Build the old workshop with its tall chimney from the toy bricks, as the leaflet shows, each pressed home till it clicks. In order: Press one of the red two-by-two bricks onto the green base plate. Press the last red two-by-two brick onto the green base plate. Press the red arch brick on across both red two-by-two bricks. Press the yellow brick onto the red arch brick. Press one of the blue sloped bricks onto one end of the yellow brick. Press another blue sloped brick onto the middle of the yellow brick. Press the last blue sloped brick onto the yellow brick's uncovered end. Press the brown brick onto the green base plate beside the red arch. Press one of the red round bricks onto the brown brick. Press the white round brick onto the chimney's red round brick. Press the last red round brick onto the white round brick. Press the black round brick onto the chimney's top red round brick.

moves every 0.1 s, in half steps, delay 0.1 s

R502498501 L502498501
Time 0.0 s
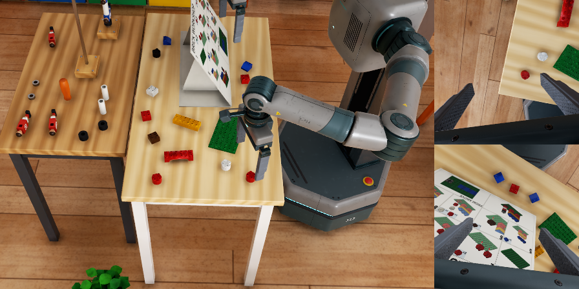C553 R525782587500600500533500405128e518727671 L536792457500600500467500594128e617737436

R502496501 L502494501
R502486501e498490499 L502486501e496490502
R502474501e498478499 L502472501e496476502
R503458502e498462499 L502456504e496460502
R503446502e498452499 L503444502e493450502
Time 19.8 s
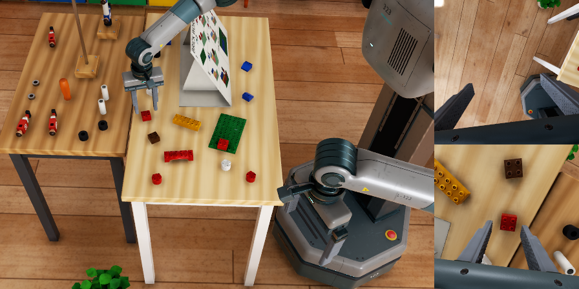C553 R453837542500600500403500474054e518741590 L558747373500600500457500590128e642692362

hold
hold
R503498500
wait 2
R501512496
R501526493500498500500
R501536493
R501536496
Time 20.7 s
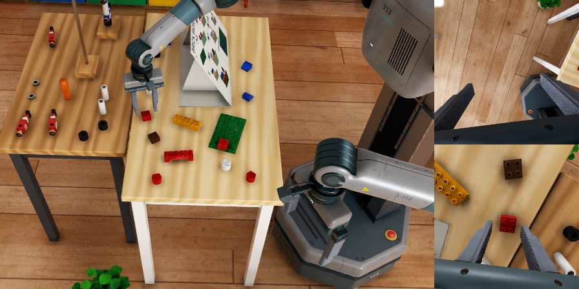C553 R453839541500600500403500474054e518743589 L558747373500600500457500590128e642692362

R503524500499500502500
hold
hold
R502498501500500500460
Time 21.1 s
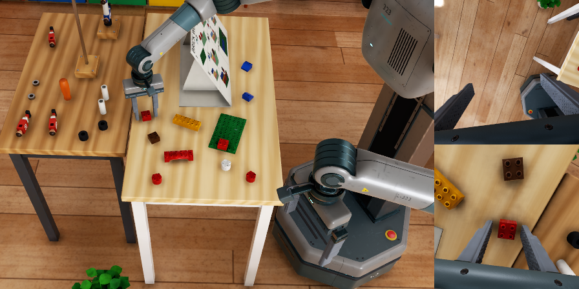C553 R453844540500600500404500473054e519745587 L557748373500600500457500590128e642692362

R502498501500500500460
R503498500500500500463
hold
R502498501
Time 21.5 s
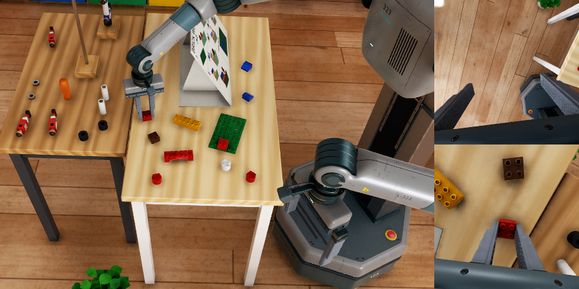C553 R453844540500600500404500473030e519745587 L558748373500600500457500590128e642692362

hold
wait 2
R503482500
R506466499
R514446498500502500500
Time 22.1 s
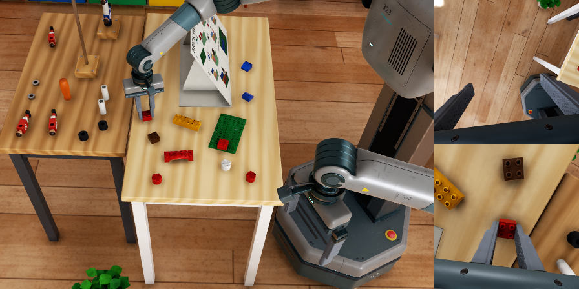C553 R453843540500600500404500473030e519745587 L558748373500600500457500590128e642692362

R529440495500506500500
R557448489500512500500
R585462483500520500500
R610476477498524499500
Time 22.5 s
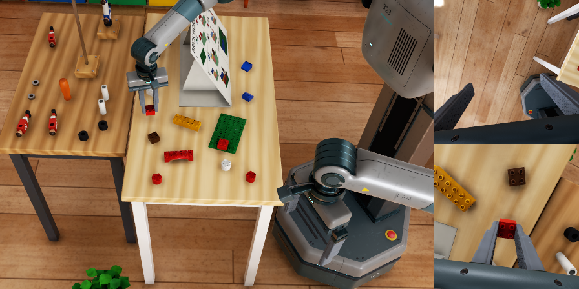C553 R459834539499600500403499477030e519740593 L558747373500600500457500590128e642692362

R625484471498528499500
R633490470500530497500
R636492470500530497500
R636494470500530497500e510502526
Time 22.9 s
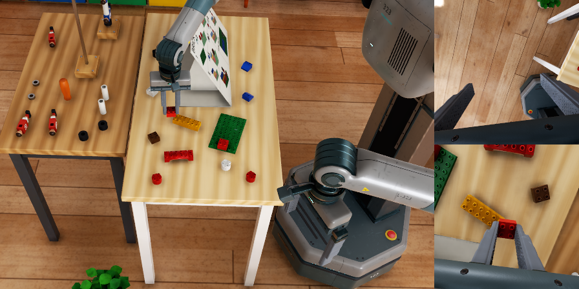C553 R478831534499600500400499493030e521739604 L558747373500600500457500590128e642692362

R634494469500530497500
R633496470500530497500
R636498470500530497500
R633500470498530499500
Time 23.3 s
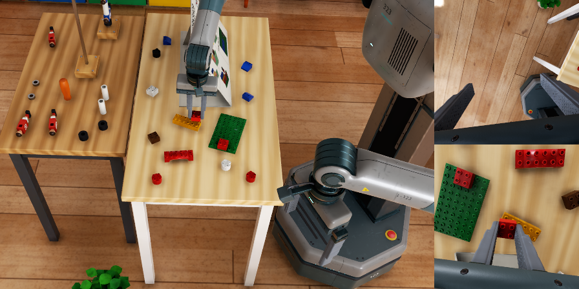C553 R500831529500600500401500510030e523739608 L558747373500600500457500590128e641692362

R628502471500528500500
R611512476500524500500
R589524481501520498500
R557536489
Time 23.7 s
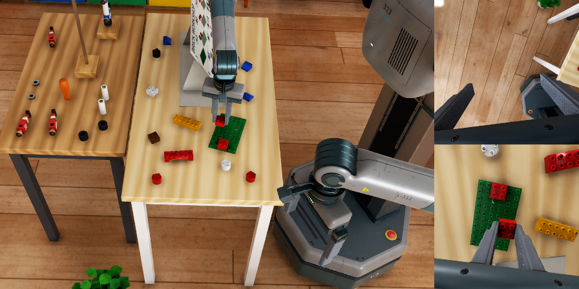C553 R520832525499600500403499525030e524744608 L558747373500600500457500590128e641692362

R529538495
R511528499498502499500
hold
hold
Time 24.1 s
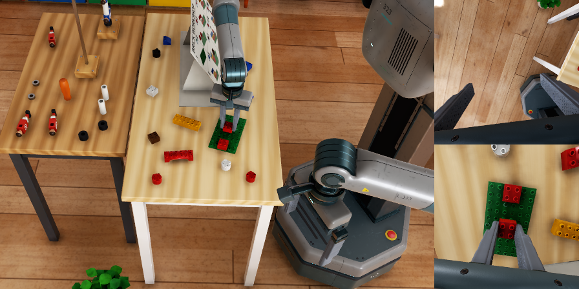C553 R526838524500600500404500529030e525748606 L558748373500600500457500590128e641692362

hold
hold
R501504498
R501508498
R501512498
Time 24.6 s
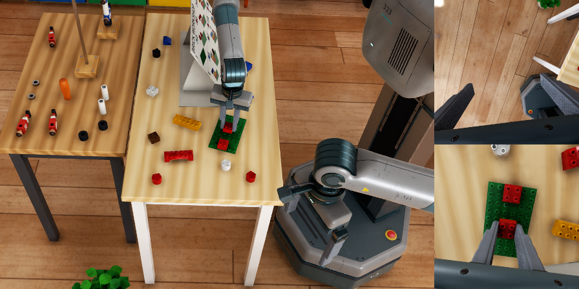C553 R526838524500600500404500529030e525749606 L558748373500600500457500590128e641692362

R502514501
R502514501e498502493
R502514501
R502514501
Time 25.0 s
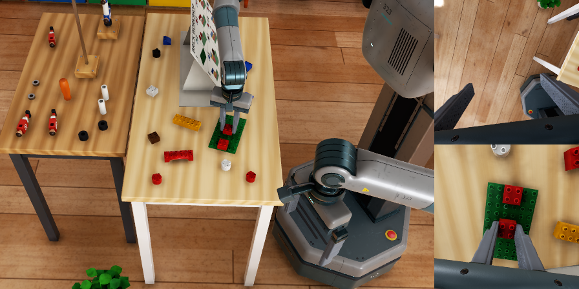C553 R526840523500600500404501529030e525750605 L558748373500600500457500590128e641692362

R502516501
R502520501500502500500
R500522503
hold
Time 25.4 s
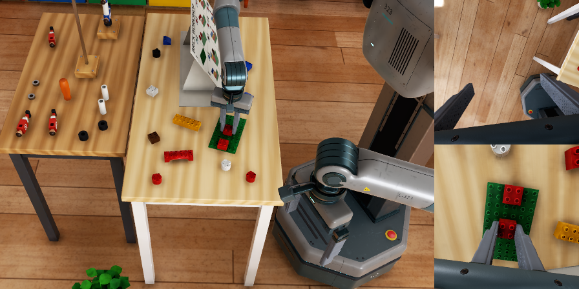C553 R526841523499600500404500530030e525750605 L558747373500600500457500590128e641692362

hold
R500514503
R500508503
hold
hold
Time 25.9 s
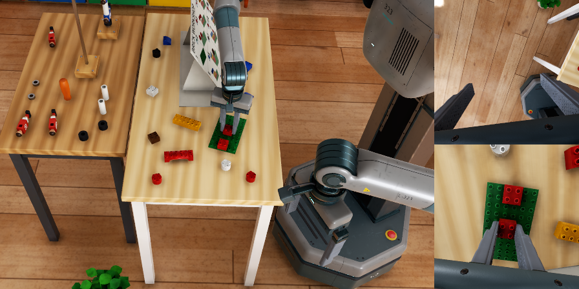C553 R526841523500600500405500530030e525750605 L558748373500600500457500590128e641692362

hold
hold
hold
hold
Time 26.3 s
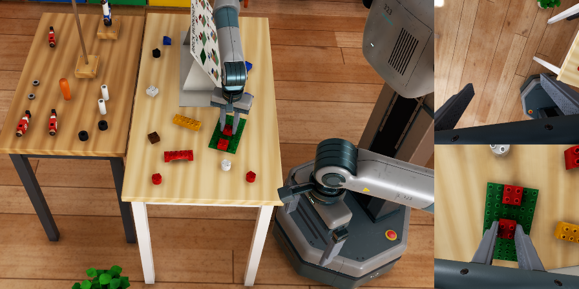C553 R526841523500600500405500530030e525750605 L558747373500600500457500590128e641692362

R500498503
R500490503
R502488501
R500488500500498500500
R502496501
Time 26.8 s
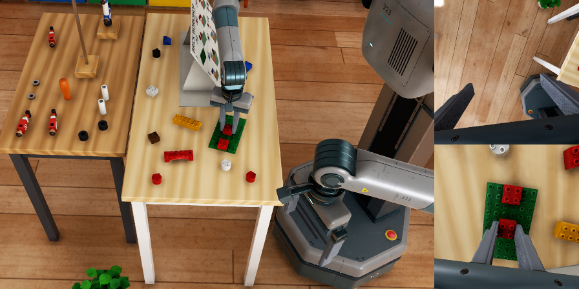C553 R526840523500600500405500530030e525750605 L557748373500600500457500590128e641692362

R502502501
R502508501
R502512501
R502514501
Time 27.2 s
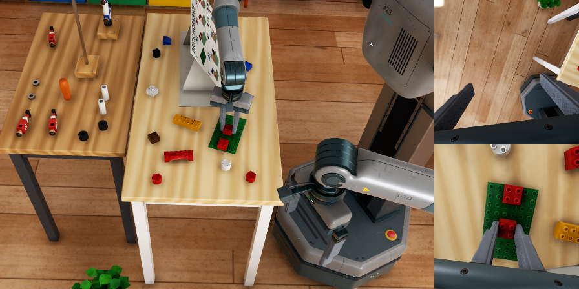C553 R526840523500600500404500529030e525750605 L558747373500600500457500590128e641692362

R502516501
R502516501
R502518501
hold
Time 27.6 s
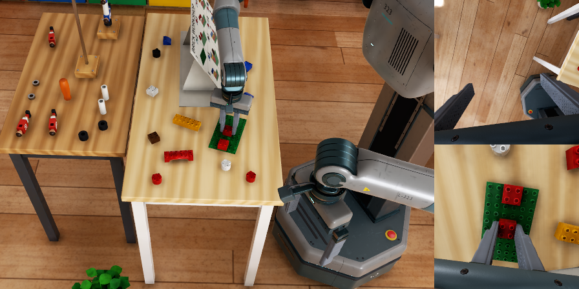C553 R526842523500600500404500529030e525750605 L558747373500600500457500590128e641692362

hold
R502506501
R502500501
hold
R502498501
hold
